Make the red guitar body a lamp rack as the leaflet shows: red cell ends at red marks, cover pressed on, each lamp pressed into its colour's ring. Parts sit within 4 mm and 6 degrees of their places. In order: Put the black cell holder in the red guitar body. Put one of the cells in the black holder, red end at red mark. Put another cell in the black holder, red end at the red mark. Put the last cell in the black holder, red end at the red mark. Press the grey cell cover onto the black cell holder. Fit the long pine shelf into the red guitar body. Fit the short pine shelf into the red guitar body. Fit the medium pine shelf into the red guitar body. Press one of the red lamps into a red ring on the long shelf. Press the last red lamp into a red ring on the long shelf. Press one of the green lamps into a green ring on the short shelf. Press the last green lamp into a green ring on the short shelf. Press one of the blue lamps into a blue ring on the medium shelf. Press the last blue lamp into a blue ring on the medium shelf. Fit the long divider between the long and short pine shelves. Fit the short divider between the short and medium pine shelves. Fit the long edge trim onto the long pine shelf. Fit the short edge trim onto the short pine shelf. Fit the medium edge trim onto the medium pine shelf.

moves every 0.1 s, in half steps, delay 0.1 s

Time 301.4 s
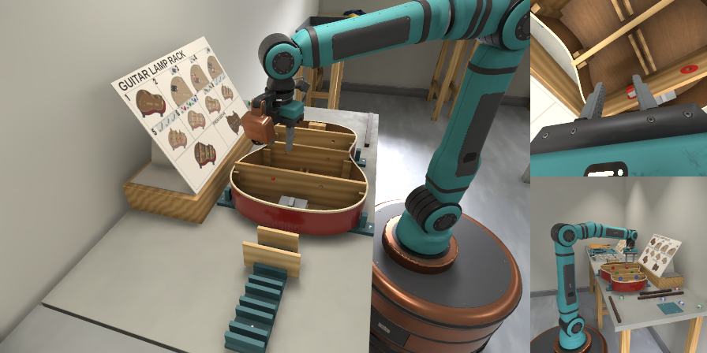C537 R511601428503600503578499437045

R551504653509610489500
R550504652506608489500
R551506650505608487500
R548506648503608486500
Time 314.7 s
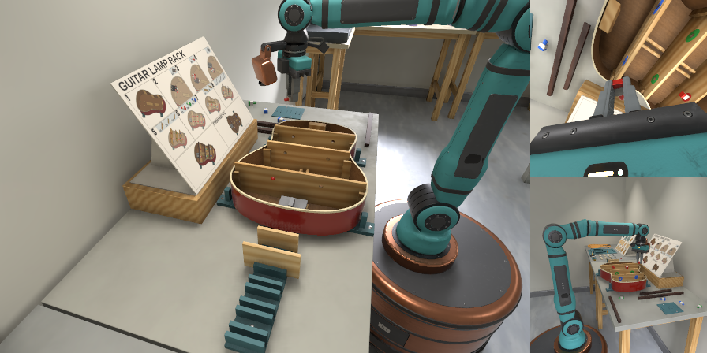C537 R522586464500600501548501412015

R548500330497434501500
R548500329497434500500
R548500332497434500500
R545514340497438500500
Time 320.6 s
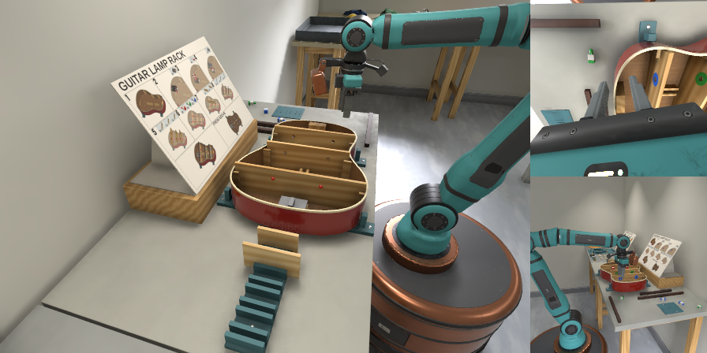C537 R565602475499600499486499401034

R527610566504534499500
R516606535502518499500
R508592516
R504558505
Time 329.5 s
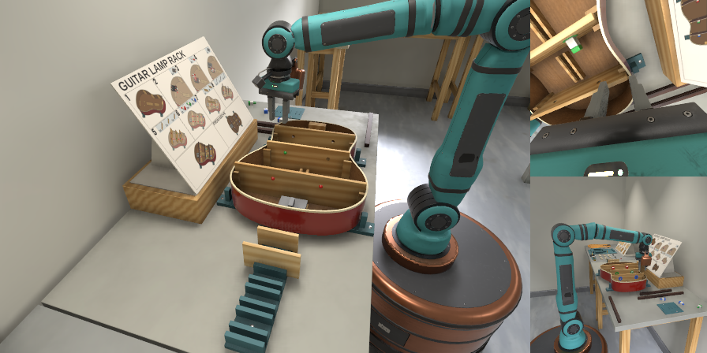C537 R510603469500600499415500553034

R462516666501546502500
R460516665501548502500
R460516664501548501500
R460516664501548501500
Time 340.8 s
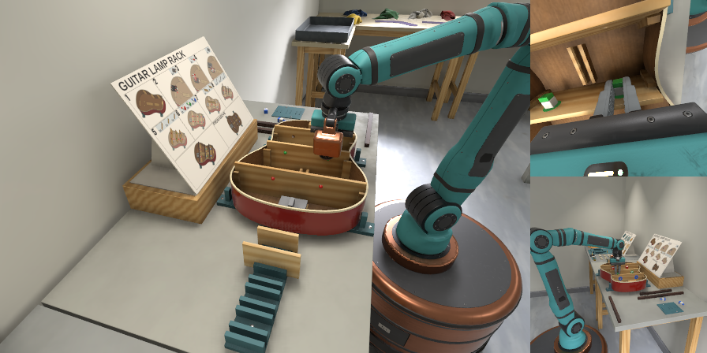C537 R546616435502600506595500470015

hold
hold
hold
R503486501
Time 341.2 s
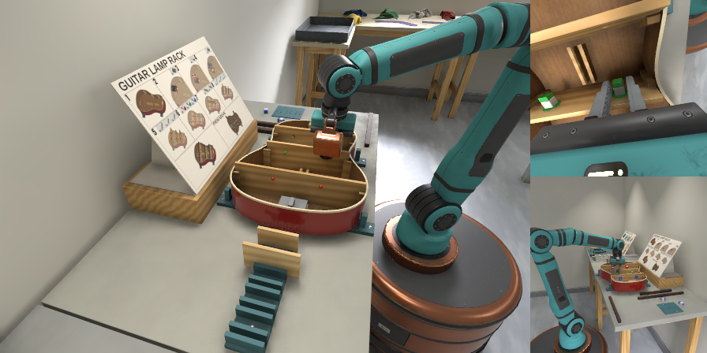C537 R546616434502600506596500470025

R501462502498502501500
R497436516498510501500
R487418540498524501500
R475426578498542501509
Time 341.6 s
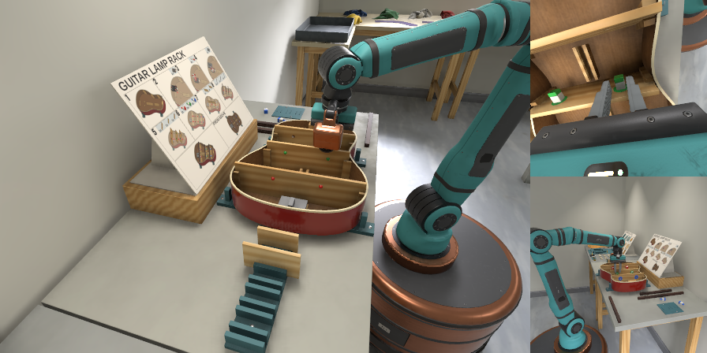C537 R546609436502600505595500468025

R463454614498564501500
R453484643498580501500
R449502656498588501500
R447508662501590502500
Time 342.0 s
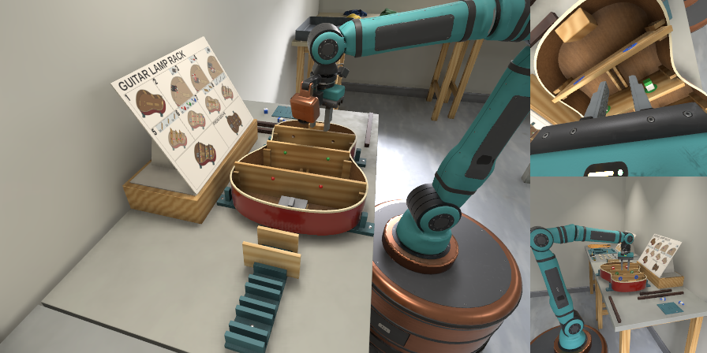C537 R539602454503600502577499436034

R448510663501590501500
R448512663502590501500
R448512663501590503500
R448510663503592503500
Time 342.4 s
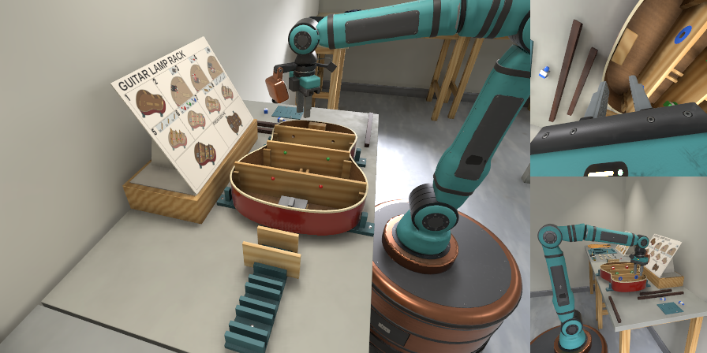C537 R530604481503600500534499406034

R448510662503592505500
R447516660504590503500
R450528655502586504500
R454552636502576502500
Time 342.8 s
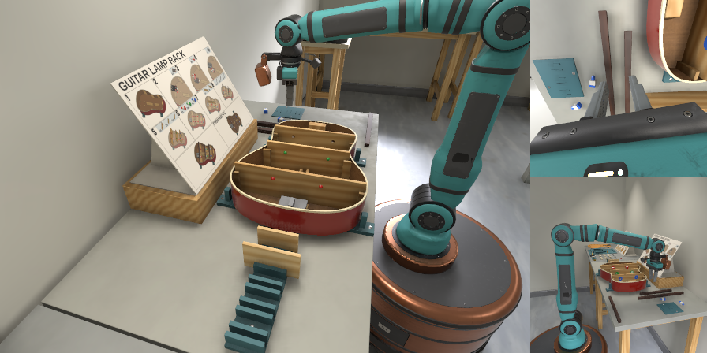C537 R521606508501600499482499402034

R465580608502560501500
R476596573504540500500
R488594539503522501500
R496572518503510501500
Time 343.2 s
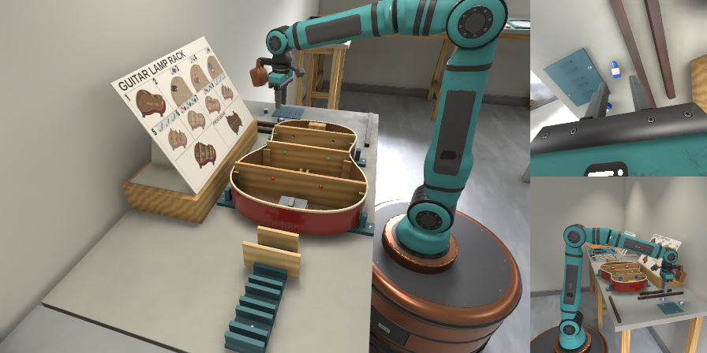C537 R515619526500600499450499413034

R500542504
hold
hold
hold
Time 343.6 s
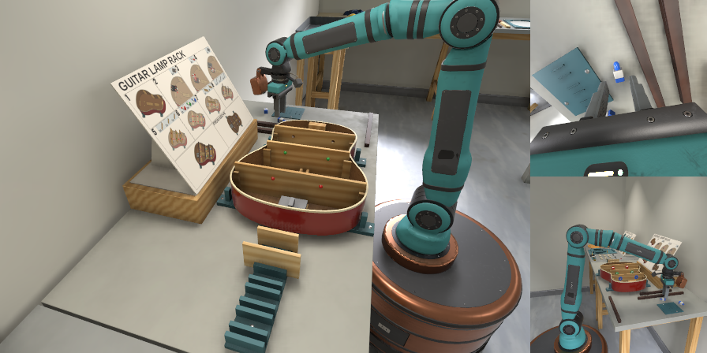C537 R514626527500600500448500415034

hold
hold
R502498496
R501498495
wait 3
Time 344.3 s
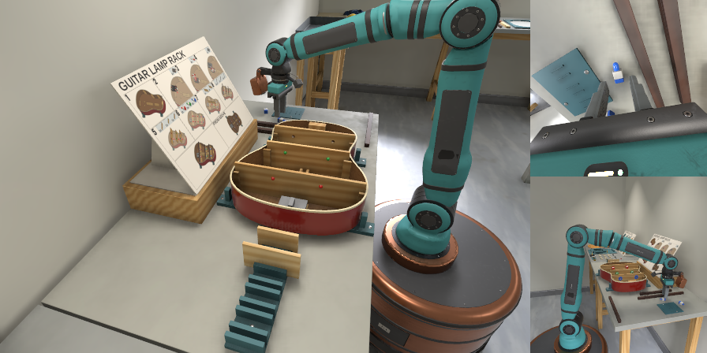C537 R514626527500600500448500414034

R503514498
R502528496501498502500
R502540496
R501534497
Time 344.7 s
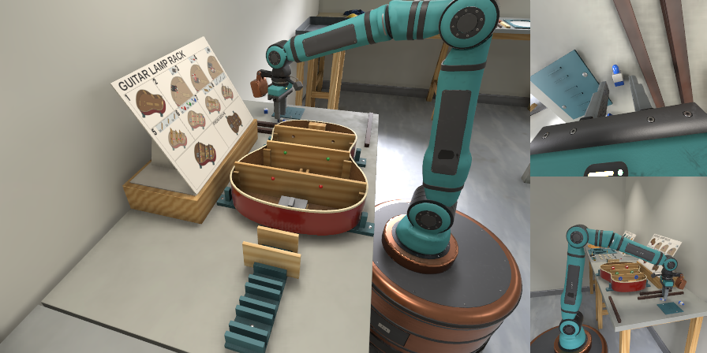C537 R515629527500600500449500414034

R502522499
hold
R502500499
R502498499500500500474
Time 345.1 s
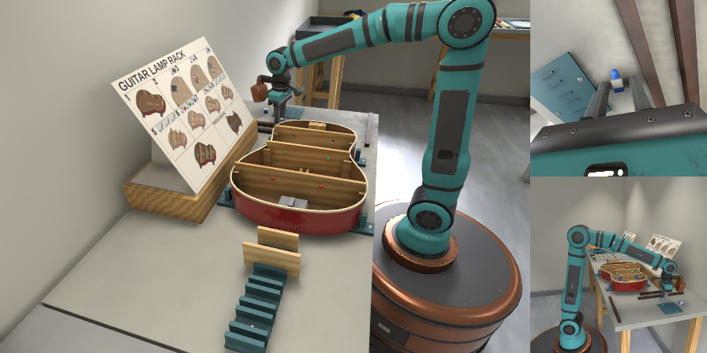C537 R514633527499600500449500414034

hold
hold
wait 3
R502470496
R503444489500506500500
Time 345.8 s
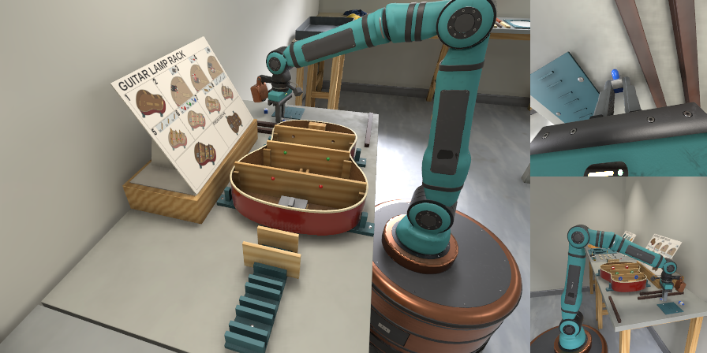C537 R514634527500600500449500414015

R509420460500526500500
R517414424500552500500
R523408389500576500500
R528400370500590500500
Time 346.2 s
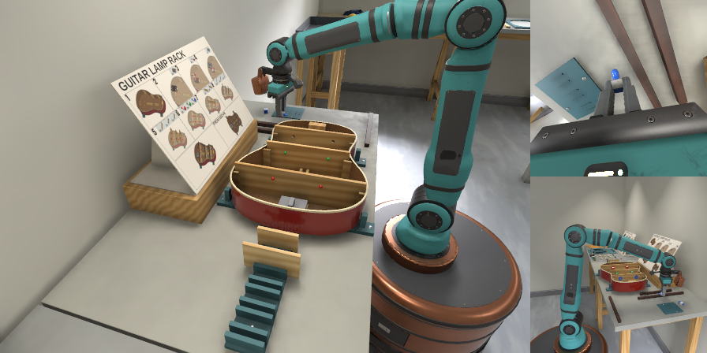C537 R515623522500600500439500421015

R530396362500596500500
R529396358498598499500
R530396358498598499500
R529400359498596499500
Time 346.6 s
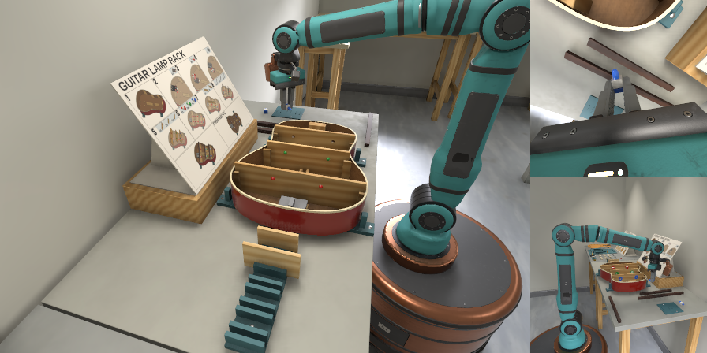C537 R520607500499600501407500464015

R527420373498588500500
R523452390498576500500
R516508423498554500500
R511562454498532498500
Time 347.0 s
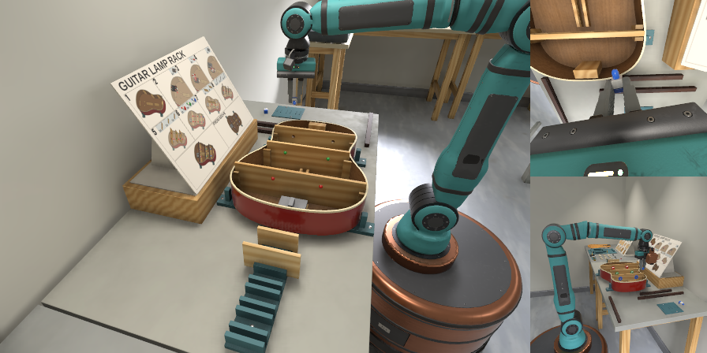C537 R524593478500600501401500516015

R505602480498514499500
R502614493
R501598498
R502574499
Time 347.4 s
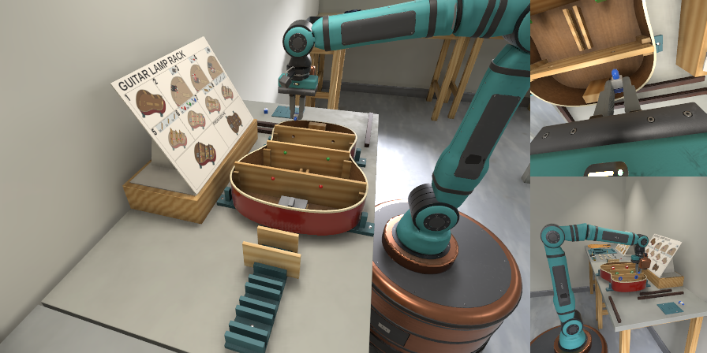C537 R525606472501600500405501530015

R502542499
hold
hold
hold
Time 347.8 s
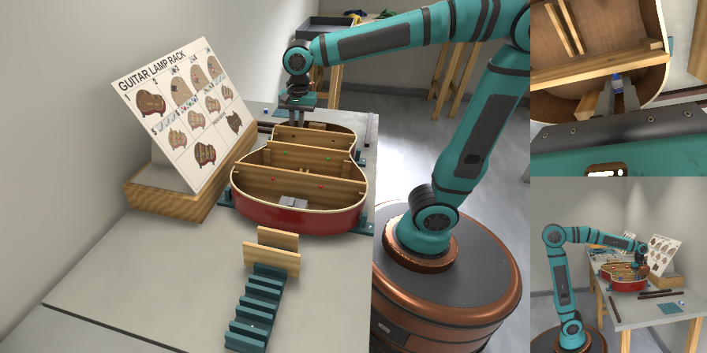C537 R525616472501600500405501530015

hold
R501498496501502502500
R501500489
R500500485
R499500484
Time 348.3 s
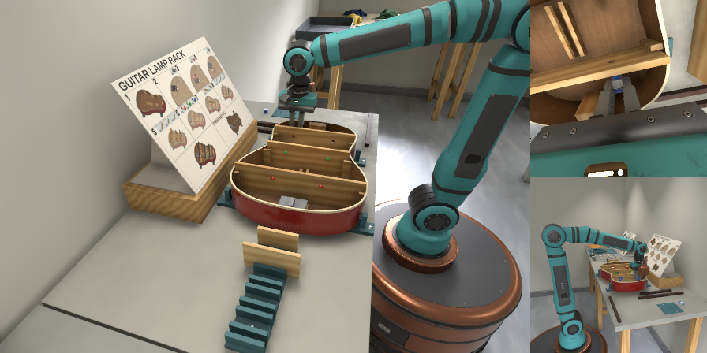C537 R525616471500600501405500530015

R498498486
R498498486
R498498486
R497498484
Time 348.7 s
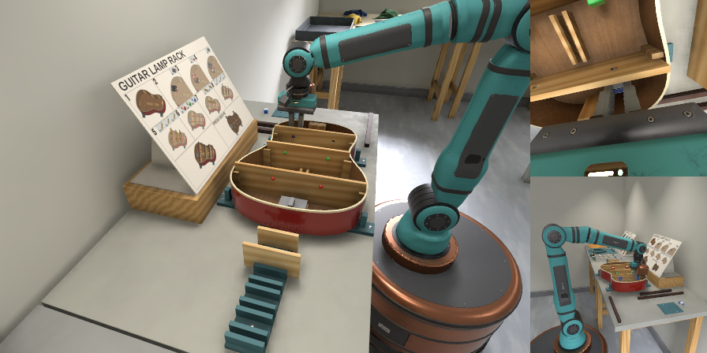C537 R525616469500600501405500531015

R497498484
R497498484
R502498499500500500500
hold
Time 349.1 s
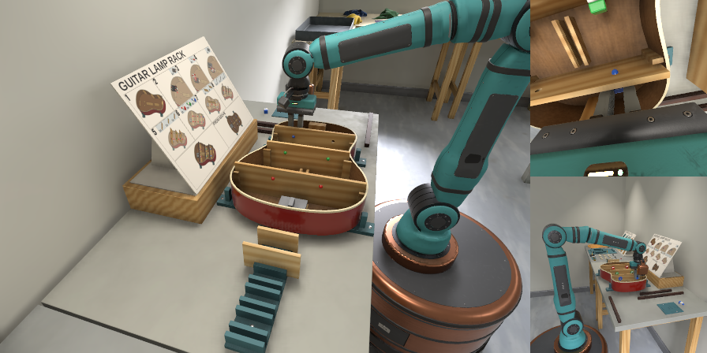C537 R524616467500600501405500530015

hold
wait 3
R502498499
R506498511498500501500
R510498520
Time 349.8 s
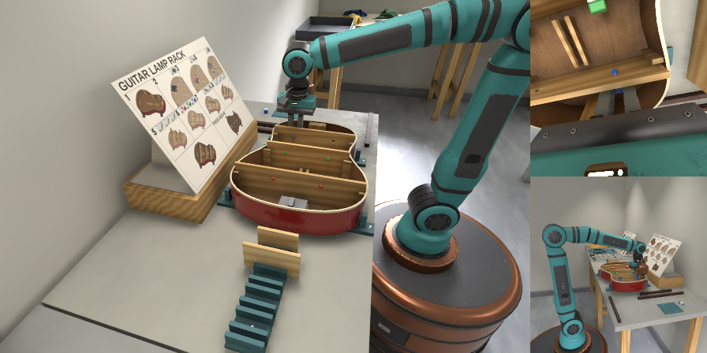C537 R524616467500600501405500530015

R524498522498500501500
R539498511
R571498492
R595498476
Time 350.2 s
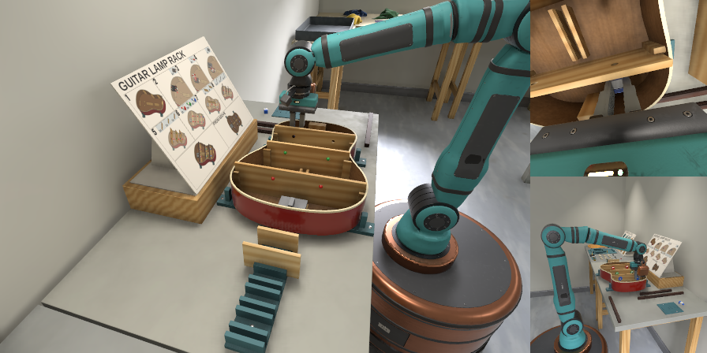C537 R527616470500600500405500530015

R613498466
R616498463
R605498467
R586498473
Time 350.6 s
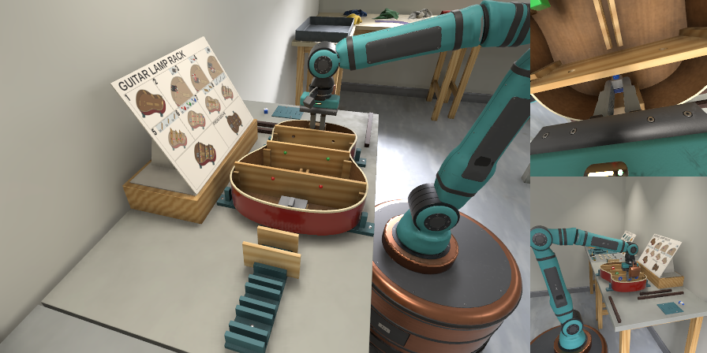C537 R544616466499600500405499530015

R553498483
R527498491
hold
hold
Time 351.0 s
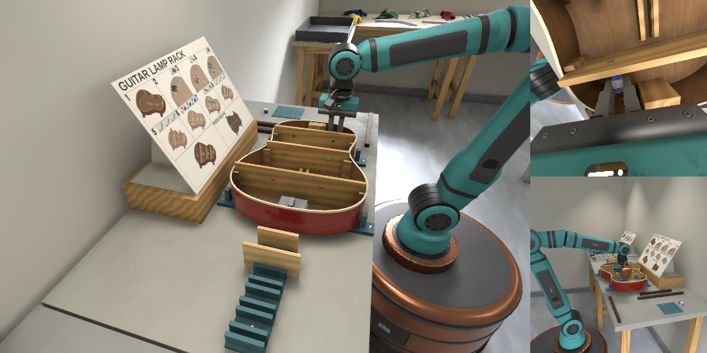C537 R555616462500600500405500530015

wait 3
R503498501
hold
hold
R502498499
R500496494
R499496490
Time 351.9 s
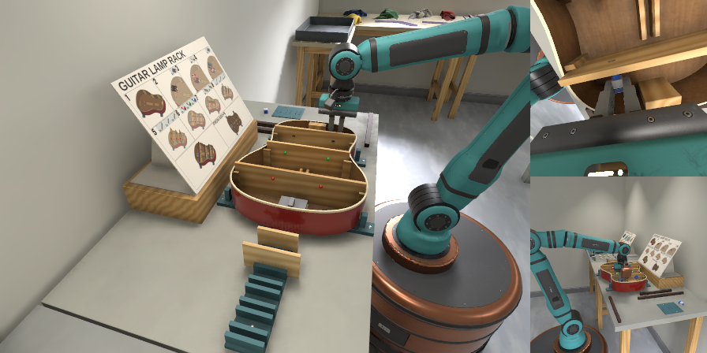C537 R555616462500600500405500530015

R498496486
R498498488
R498498486
R498498486
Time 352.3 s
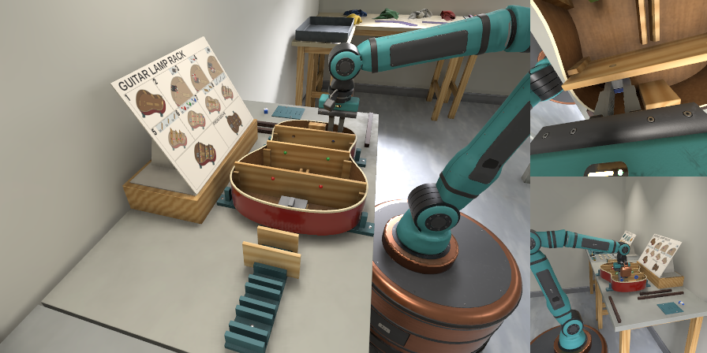C537 R554616460500600500405500530015

R498498486
R498498488
R498498488
R498498488
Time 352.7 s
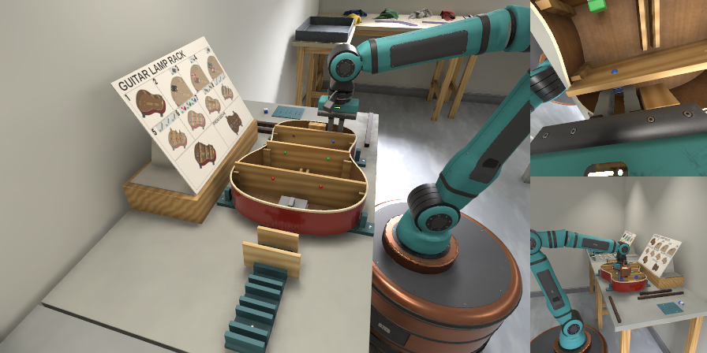C537 R554616458500600500405500530015

R497498490498500501500
R502498499498500501500
hold
hold
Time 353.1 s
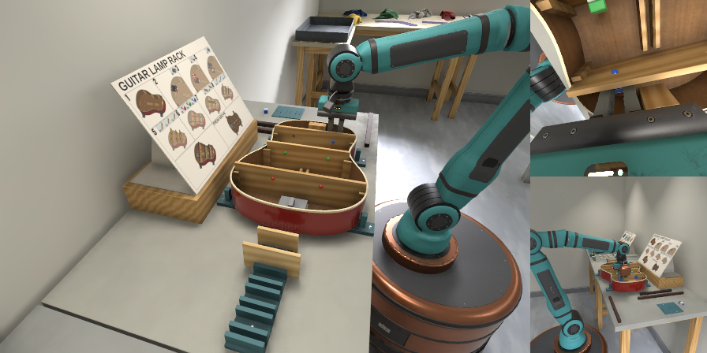C537 R554616458500600501405500530015

hold
hold
hold
R501498497500500500510
hold
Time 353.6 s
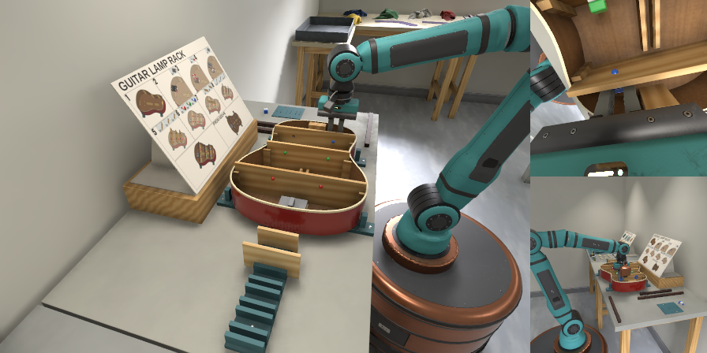C537 R554616458500600501405500530015

hold
hold
R500488500498500501500
R501464502
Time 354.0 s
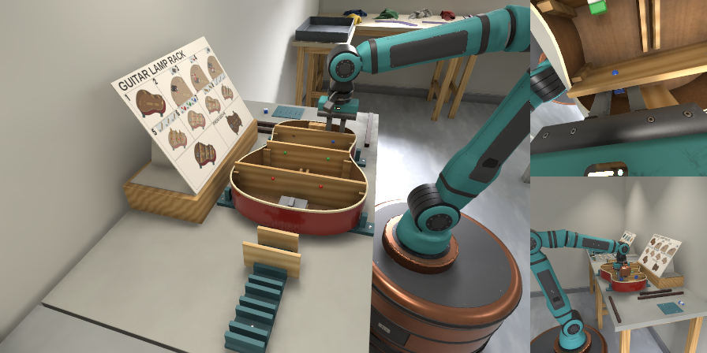C537 R554616458500600501405500530025

R495438512
R483416533500496500500
R465416561500492500509
R442440597500488500500
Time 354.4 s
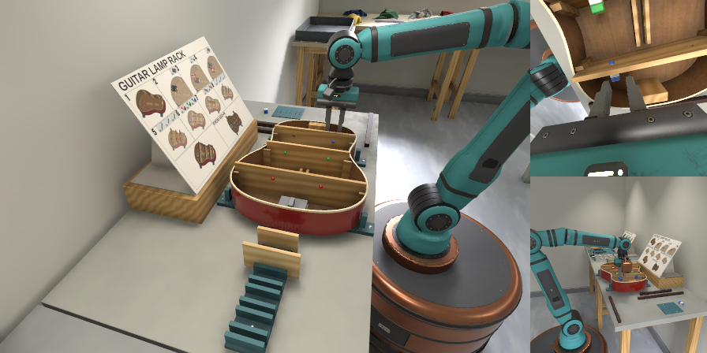C537 R552606461500600500404500529025

R428468623500486500500
R418490640500484500500
R417496645502484500500
R416500646502484500500
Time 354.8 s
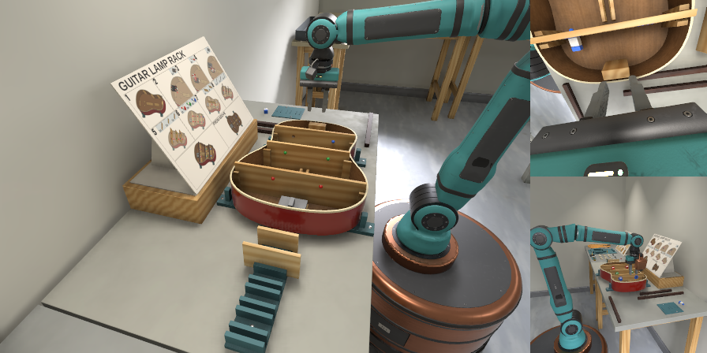C537 R540600481500600499402500521034

R417500645502484502500
R416500647502484502500
R417500646502484502500
R416500646502482500500
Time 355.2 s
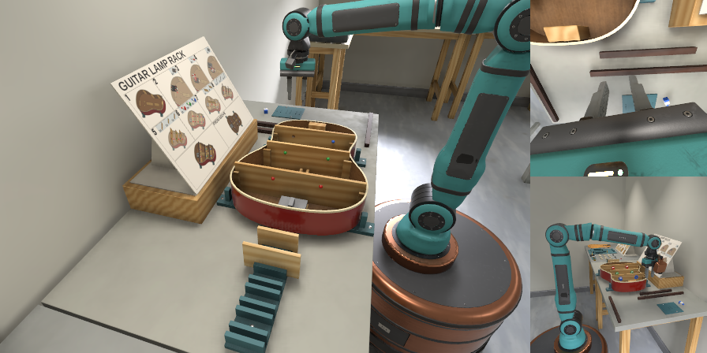C537 R525600505500600499401500511034

R416502643500482500500
R417506643500484500500
R421520636502484502500
R429546622502486502500
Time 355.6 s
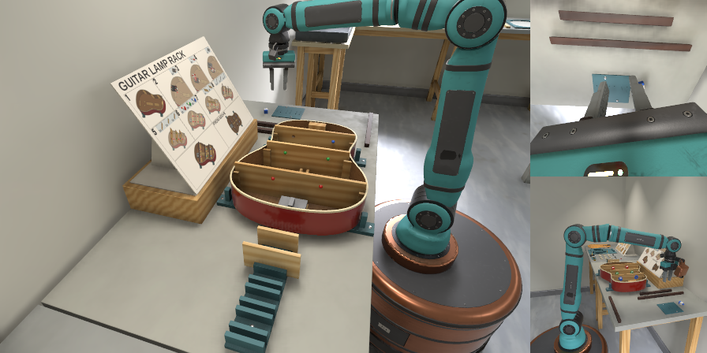C537 R511601529501600499400501502034

R441574600502488502500
R459600571502492500500
R474608543
R489600520
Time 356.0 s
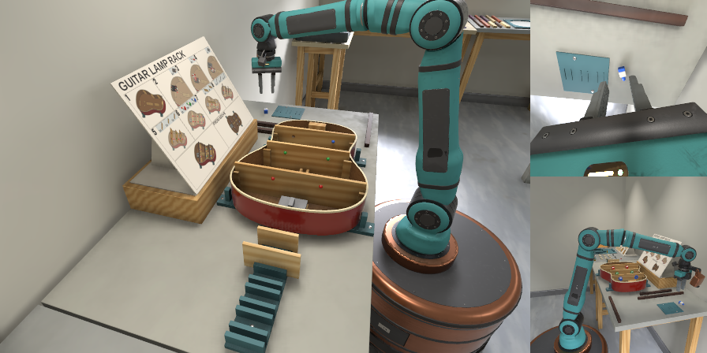C537 R501613546500600499400500495034

R496576506
R500544500
hold
hold
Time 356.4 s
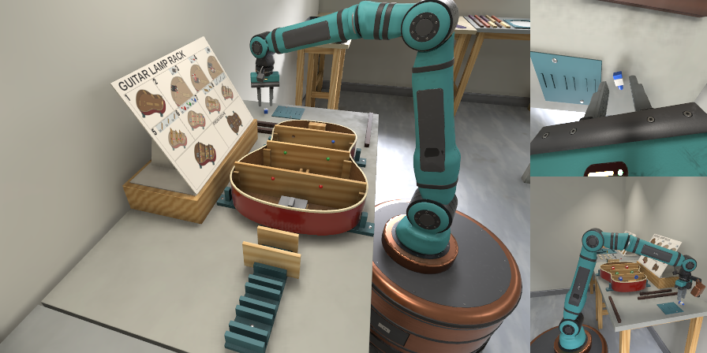C537 R500626547500600500400500495034

hold
R502514498
R504530500
R504542500
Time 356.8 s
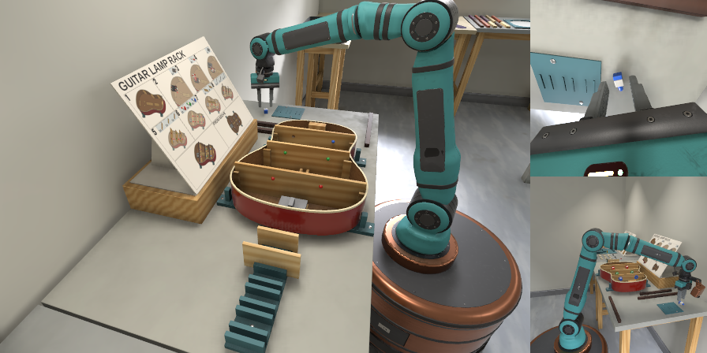C537 R500627547500600500400500495034

R504536500
R502522498
hold
hold
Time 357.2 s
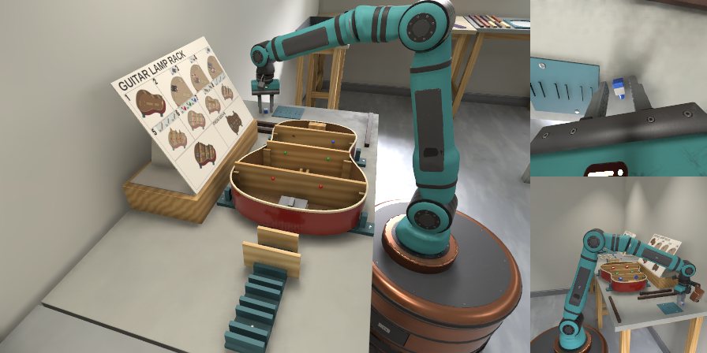C537 R501633548500600500400500495034

R502498498500500502474
hold
hold
hold
